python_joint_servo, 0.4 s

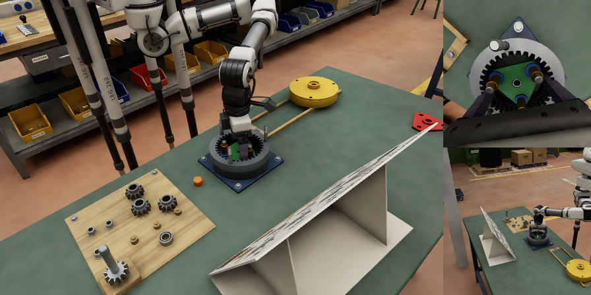R joints -61 101 96 125 84 79 58, 633 -5 52, 0 0 -100, 86 -51 0, 100. Torso joints 650. Base. Camera 1132 -438 591, -62 46 -63, 64 76 -8
arm.servo_j([-1.073, 1.758, 1.673, 2.190, 1.474, 1.378, 1.011])
arm.gripper.move(0.100)
torso.move(0.650)
base.move(0.000, 0.000, 0.000)

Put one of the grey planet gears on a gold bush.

arm.servo_j([-1.076, 1.765, 1.660, 2.190, 1.462, 1.384, 1.013])
arm.gripper.move(0.090)
